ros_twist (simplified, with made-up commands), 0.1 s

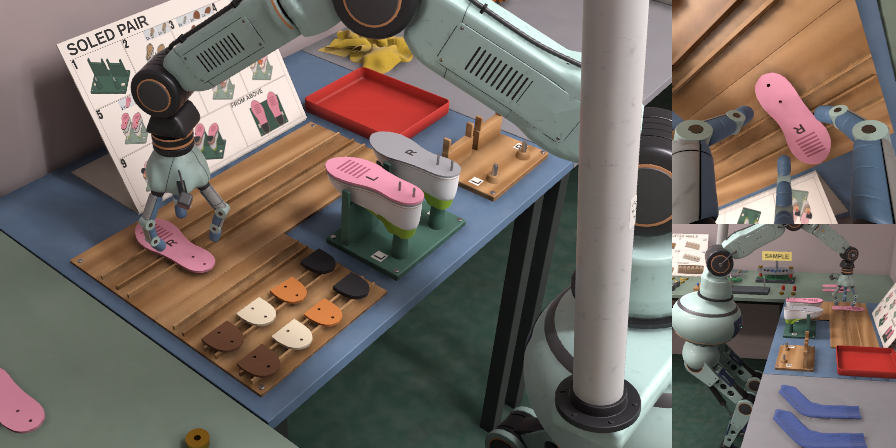R 552 234 49, 0 0 -100, 89 45 0, 78, tips 0 -47 147, 41 24 147, -41 24 147. Base. Camera -301 861 849, 52 -60 -61, -75 -66 1

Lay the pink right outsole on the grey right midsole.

twist: {linear: {x: 0.006, y: 0.000, z: -0.040}, angular: {x: 0.00, y: 0.00, z: 0.00}}
gripper: {position: 0.078}
thumb: {thumb_x: 0.000, thumb_y: 0.000, thumb_z: 0.000}
index: {index_x: 0.000, index_y: 0.000, index_z: 0.000}
middle: {middle_x: 0.000, middle_y: 0.000, middle_z: 0.000}
cmd_vel: {linear: {x: 0.000, y: 0.000}, angular: {z: 0.00}}
